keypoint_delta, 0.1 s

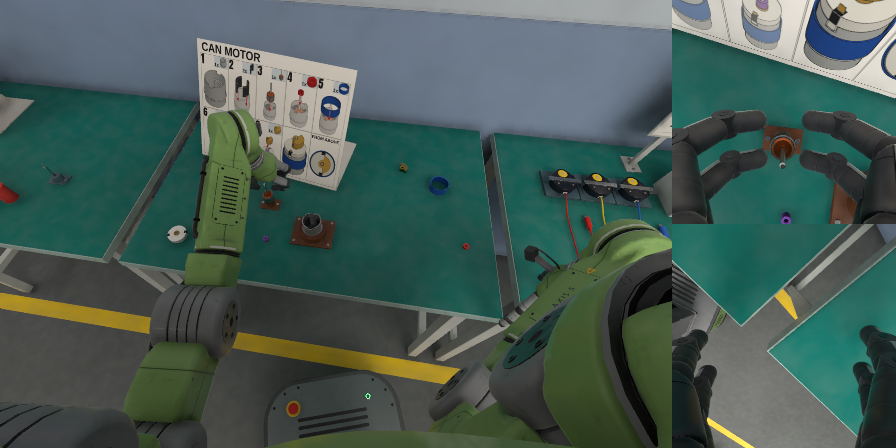R 409 640 198, -1 100 2, 75 -1 66, 126, tips 18 -74 147, 18 74 147, -18 74 147, -18 -74 147. L -173 613 505, 2 93 36, 100 0 -6, 26, tips 19 21 131, 18 -21 130, -18 -21 131, -18 21 131. Base. Camera 683, 0 85 53, 100 0 0

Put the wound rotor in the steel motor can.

R500500500 L500500500495500500504500499t500497499i500503500m500503500r500497500 B500500500
